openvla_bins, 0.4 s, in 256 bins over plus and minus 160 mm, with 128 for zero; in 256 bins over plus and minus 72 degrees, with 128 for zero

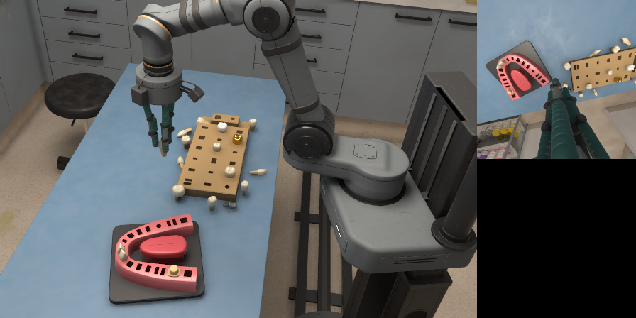R -180 -40 1232, -5 76 64, -40 -61 69, 21. Base. Camera 1869, 5 -77 -64

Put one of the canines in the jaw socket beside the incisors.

104 192 76 130 97 103 0 128 128 128
